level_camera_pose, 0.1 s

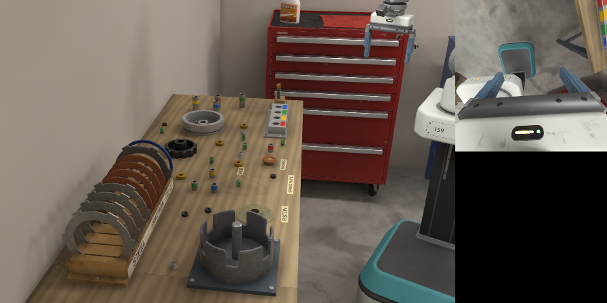R 471 407 1479, 0 100 0, -84 0 55, 110. Base. Camera 666, 0 44 90, 100 0 0
R618602620500600500416500555110 B500500500

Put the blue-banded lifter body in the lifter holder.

R618602621500600500416500555110 B509500497
